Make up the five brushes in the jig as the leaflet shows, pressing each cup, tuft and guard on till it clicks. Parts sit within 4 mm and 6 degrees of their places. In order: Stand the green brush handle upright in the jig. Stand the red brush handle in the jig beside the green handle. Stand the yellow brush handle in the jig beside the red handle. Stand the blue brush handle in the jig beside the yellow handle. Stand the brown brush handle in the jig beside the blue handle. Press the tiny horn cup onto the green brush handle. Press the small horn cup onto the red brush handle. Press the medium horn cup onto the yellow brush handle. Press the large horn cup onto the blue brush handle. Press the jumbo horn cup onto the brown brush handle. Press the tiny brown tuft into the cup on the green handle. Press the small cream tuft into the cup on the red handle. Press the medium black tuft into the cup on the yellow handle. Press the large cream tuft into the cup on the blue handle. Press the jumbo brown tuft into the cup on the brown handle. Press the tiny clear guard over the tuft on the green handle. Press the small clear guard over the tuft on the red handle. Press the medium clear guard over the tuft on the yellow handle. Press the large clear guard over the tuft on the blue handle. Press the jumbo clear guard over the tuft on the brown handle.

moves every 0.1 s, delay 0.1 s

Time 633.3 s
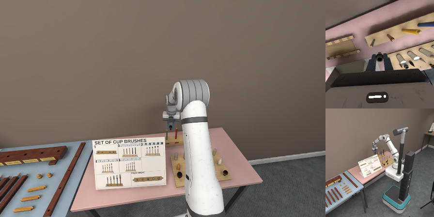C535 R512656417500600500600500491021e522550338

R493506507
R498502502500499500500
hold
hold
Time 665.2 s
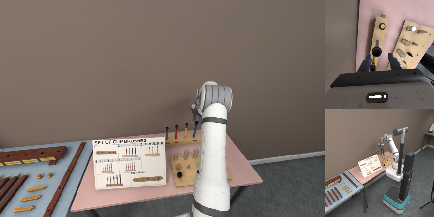C535 R562650424500600499546499411051e545556343

R471500442500485501500
R470505439499484501500
R471508439499483500500
R471511440500482500500
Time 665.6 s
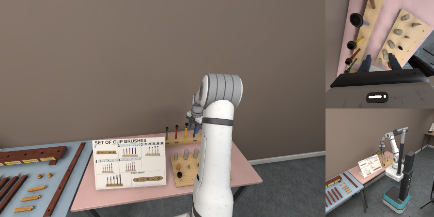C535 R550651401500600499564499423051e540541328

R471514440500481500500
R472519441500479501500
R473525444499476501500
R475534449499473501500
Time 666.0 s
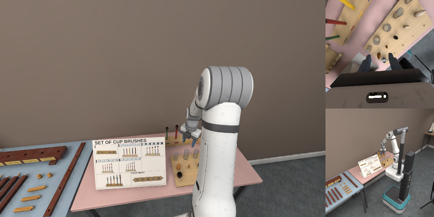C535 R538659374500600500585500448051e533532313

R478541454500472500500
R482546462500477500500
R486547470500484500500
R489545477500490501500
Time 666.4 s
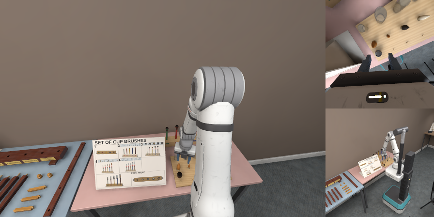C535 R530677358501600500598499478051e530535319

R491540482500493501500
R495531488500496500500
R497522494
R499512498
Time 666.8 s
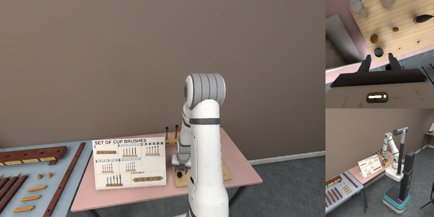C535 R528689353500600500599500485051e529541328

hold
hold
hold
hold
